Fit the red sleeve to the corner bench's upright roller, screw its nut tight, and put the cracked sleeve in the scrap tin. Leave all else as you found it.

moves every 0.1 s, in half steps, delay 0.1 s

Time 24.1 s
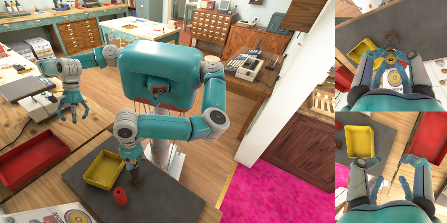C542 R405624372492593465448526581058t500464623i535500623m500535623r465500623e355596434 L474637328500600500599500487021t500516623i517500622m500482624r482500623e544597344

L501496503500506500500t500496499i495500498m500506498r505500498
L501496503500512500500t500501500i501500500m500499500r499500500
L502496501500524500500t500502500i502500500m500498500r498500500
L502496501499556502500t500503500i503500500m500497500r497500500
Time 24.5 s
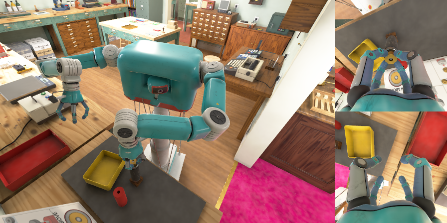C542 R405624372492593465448526581058t500464623i535500623m500535623r465500623e355596434 L474637329500600500598500482024t500517624i519500623m500481624r481500623e544597344

L501496503499590502500t500504500i504500500m500496500r496500500
L501496503499604502500t500505500i505500500m500496499r495500500
L500496500499608502500i503500500
L500496500499608502500m500499499r499500500
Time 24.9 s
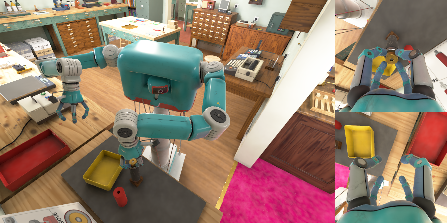C542 R405624372492593465448526581058t500464623i535500623m500535623r465500623e355596434 L474637329500600500565500424033t500523623i523500623m500476624r476500623e544595344

L501496503501608503500
L501496503499608504500
L502496501498608503500
L502496501498610503500
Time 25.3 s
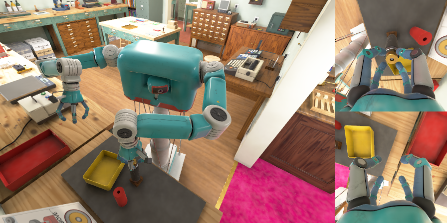C542 R405624372492593465448526581058t500464623i535500623m500535623r465500623e355596434 L474637328500600500489500401035t500524623i524500623m500476623r476500623e545593344

L501494503499608502500
L501496503499608502500
L501496503499608502500
L501496503498608503500
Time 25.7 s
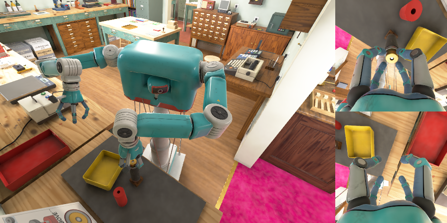C542 R405624372492593465448526581058t500464623i535500623m500535623r465500623e355596434 L475637329500600500420500440035t500524623i524500623m500476623r476500623e545592343

L499496502498608503500e500502500
L500496500499608502500
L502496501499606502500
L501496503499608502500
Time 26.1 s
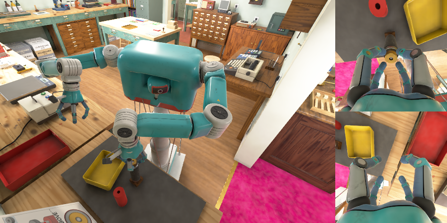C542 R405624372492593465448526581058t500464623i535500623m500535623r465500623e355596434 L474637328500600500402500517035t500524623i524500623m500476623r476500623e545592343

L501496503499608502500
L501496503501608503500
L502496501501608503500
L500496500498608503500
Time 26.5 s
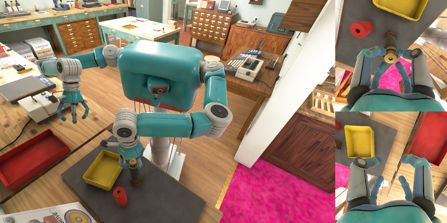C542 R405624372492593465448526581058t500464623i535500623m500535623r465500623e355596434 L474637329500600500445500583035t500524623i524500623m500476623r476500623e545591343

L500496500498610503500
L501496503499608502500
L501496503499608502500
L502496501499610502500
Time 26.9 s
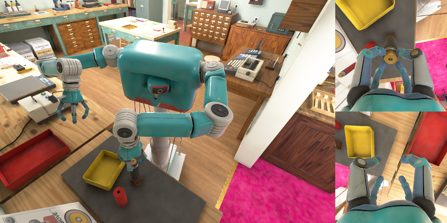C542 R405624372492593465448526581058t500464623i535500623m500535623r465500623e355596434 L474637329500600500523500597035t500524623i524500623m500476623r476500623e545590343

L502496501499608502500
L501496503499608502500
L501496503499600502500
L501496503499564502500
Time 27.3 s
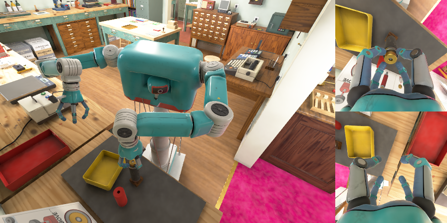C542 R405624372492593465448526581058t500464623i535500623m500535623r465500623e355596434 L474637329500600500586500551035t500524623i524500623m500476623r476500623e545589343

hold
hold
L500496500500500500500
hold
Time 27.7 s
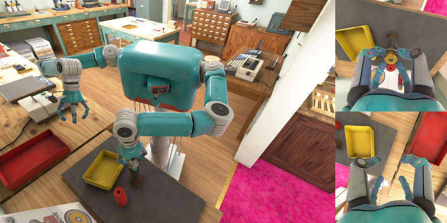C542 R405624372492593465448526581058t500464623i535500623m500535623r465500623e355596434 L474637329500600500594500534035t500524623i524500623m500476623r476500623e545589343

hold
L501498503500498500500t500495499i496500500m500504500r504500500
L499500502500494500500t500494499
L500498500500488500500t500495500i495500500m500504500r505500500
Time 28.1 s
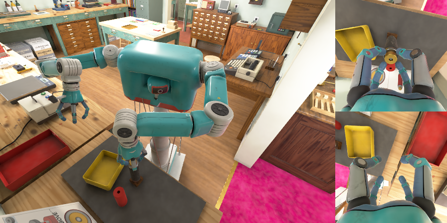C542 R405624372492593465448526581058t500464623i535500623m500535623r465500623e355596434 L474637328500600500594500535031t500522623i522500623m500477623r478500623e545589343

L502496501500476500500t500496500i495500500m500505500r505500500
L502496501501442498500t500496500i495500500r505500500e502510501
L501496503501410498500t500499500i499500500m500501500r501500500
L501498503501394498500t500495497i492500496m500508496r508500496
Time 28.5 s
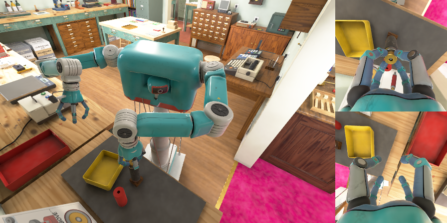C542 R405624372492593465448526581058t500464623i535500623m500535623r465500623e355596434 L474637328500600500583500555025t500518623i519500624m500480624r481500624e545590343

L502498501501392498500t500489494i484500492m500516492r516500492
L500496500501392498500t500486492i480500489m500520489r520500489
L500496500499392497500t500487494i481500490m500518491r519500490
L501494503499392497500m500518491
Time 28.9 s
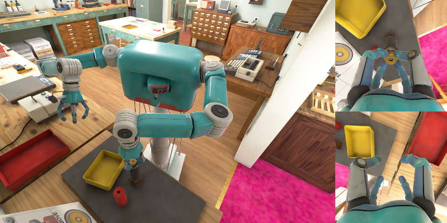C542 R405624372492593465448526581058t500464623i535500623m500535623r465500623e355596434 L474638328500600500519500598022t500517622i518500623m500481622r482500623e545591343

L501494503501392498500
L502496501501390498500
L502496501501392498500
L501494503501392498500
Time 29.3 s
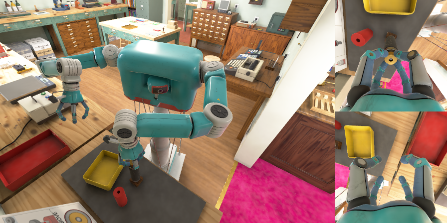C542 R405624372492593465448526581058t500464623i535500623m500535623r465500623e355596434 L474637328500600500433500574022t500517623i518500623m500482622r482500623e545591343

L501494503501390498500
L501496503501392498500e497512501
L501496503501392498500
L502494501501392498500
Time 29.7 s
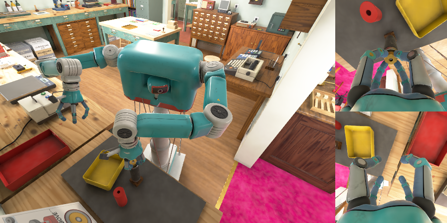C542 R405624372492593465448526581058t500464623i535500623m500535623r465500623e355596434 L474637328499600500400500503022t500517623i518500622m500482622r482500623e545593344

L502496501502390497500
L501496503502390497500
L501494503501392498500
L501494503501392498500
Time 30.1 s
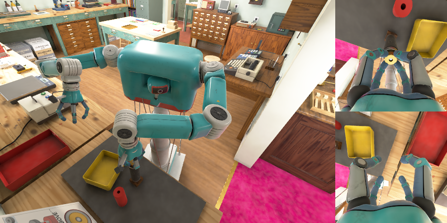C542 R405624372492593465448526581058t500464623i535500623m500535623r465500623e355596434 L474637328500600500430500429022t500517623i518500622m500481622r482500623e544593344

L501496503501392498500
L501496503501392498500
L501494503502392497500
L501494503502392497500e496512502
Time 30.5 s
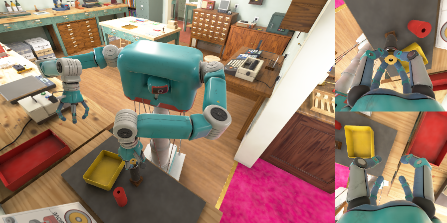C542 R405624372492593465448526581058t500464623i535500623m500535623r465500623e355596434 L474637328500600500504500400022t500517623i518500622m500481622r482500623e544594344

L501494503501392498500
L502496501501392498500
L502496501501392498500
L501494503501392498500
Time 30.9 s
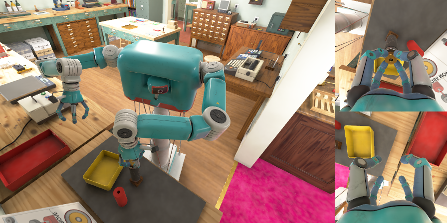C542 R405624372492593465448526581058t500464623i535500623m500535623r465500623e355596434 L474637328500600500568500427022t500517623i518500622m500481623r482500623e544596344

L501494503501398498500
L501496503501436498500
hold
L501496503500496500500
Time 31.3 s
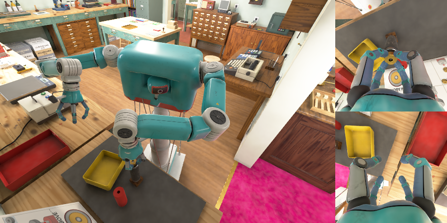C542 R405624372492593465448526581058t500464623i535500623m500535623r465500623e355596434 L474637328500600500599500486022t500517623i518500623m500481622r482500623e544597344

hold
hold
L502496501500504500500t500491495i486500493m500514493r514500493
L502496501500506500500t500497499i495500498m500505498r505500498
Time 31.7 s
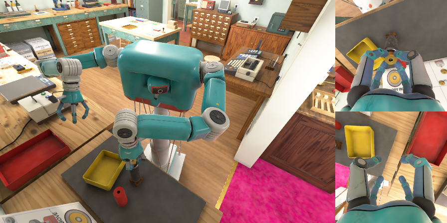C542 R405624372492593465448526581058t500464623i535500623m500535623r465500623e355596434 L474637328500600500599500487022t500517623i518500623m500481622r482500623e544597344

L502496501500512500500t500501500i501500500m500499500r499500500
L499496502499524502500t500502500i502500500m500498500r498500500
L499496502499556502500t500503500i503500500m500497500r497500500
L501496503499590502500t500504500i504500500m500496500r496500500
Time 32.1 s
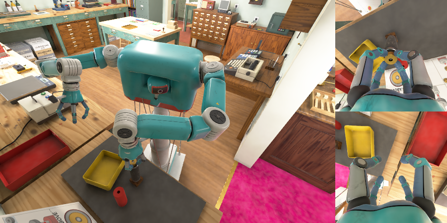C542 R405624372492593465448526581058t500464623i535500623m500535623r465500623e355596434 L474637328500600500596500472026t500519623i520500623m500479623r480500623e544596344

L502496501499606502500i503500500m500497500
L502496501499608502500t500503500m500499500
L502496501499608502500i501500500
L501496503501608503500i501500500m500499500r499500500
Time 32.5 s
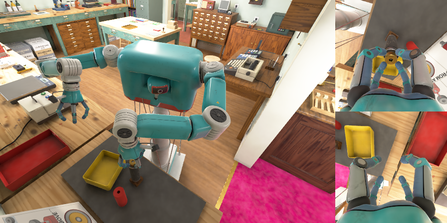C542 R405624372492593465448526581058t500464623i535500623m500535623r465500623e355596434 L474637328500600500548500412033t500523623i523500623m500476623r477500623e544594344

L501496503499608502500t500501500
L502496501498608503500
L499496502498608503500
L499496502499608502500
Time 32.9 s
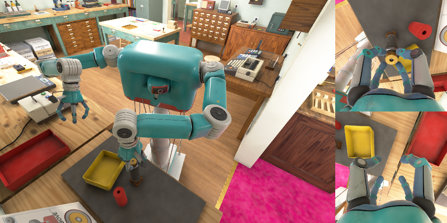C542 R405624372492593465448526581058t500464623i535500623m500535623r465500623e355596434 L474637328500600500479500402035t500524623i524500623m500476623r476500623e545593344

L501496503499608502500
L501496503499608502500e500502500
L502496501499608502500
L501496503501610503500
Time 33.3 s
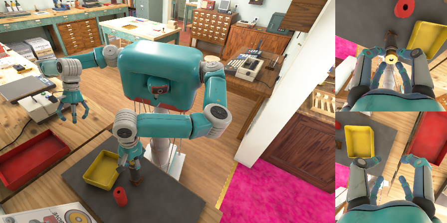C542 R405624372492593465448526581058t500464623i535500623m500535623r465500623e355597434 L474637328500600500410500457035t500524623i524500623m500476623r476500623e544593344

L501496503499608504500
L502496501498606503500
L502496501499608502500
L499496502499608502500
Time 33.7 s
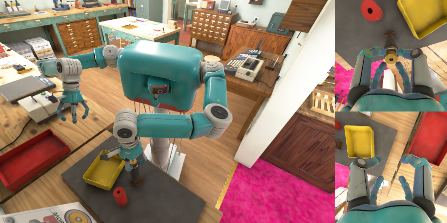C542 R405624372492593465448526581058t500464623i535500623m500535623r465500623e355596434 L474637328500600500404500527035t500524623i524500623m500476623r476500623e545592343

L499496502499608502500
L501496503498608503500
L502496501498608503500
L502496501499608502500
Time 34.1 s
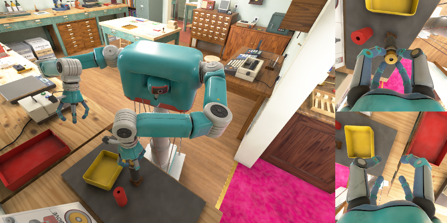C542 R405624372492593465448526581058t500464623i535500623m500535623r465500623e355596434 L474637328500600500463500593035t500524623i524500623m500476623r476500623e545591343

L502496501499608502500
L501496503499608502500
L501496503499608502500
L499496502499608502500
